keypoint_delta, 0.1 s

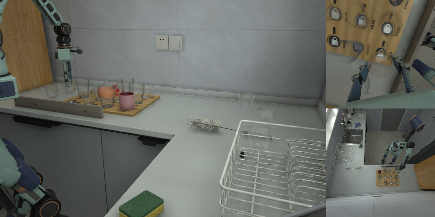R -527 317 1446, 0 100 0, 15 0 -99, 73. Base. Camera 447, 0 31 95, 100 1 0

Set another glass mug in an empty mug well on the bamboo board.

R501503499502499484497500516
